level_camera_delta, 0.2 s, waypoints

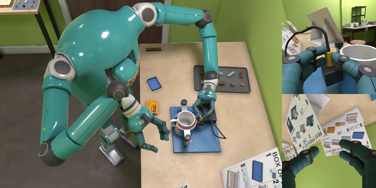R 47 886 379, 56 71 -42, 59 1 81, 36, tips 0 -27 146, 12 26 147, -12 26 147. L 265 1140 620, -33 -2 -94, -93 14 33, 6, tips 0 12 144, 12 -11 146, -12 -11 146. Base. Camera 1262, -1 84 55, 100 2 0

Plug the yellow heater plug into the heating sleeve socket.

R500500500500500500499t500500499i500501500m500500500 L500505500501500500494t500472484i500522489m500522489
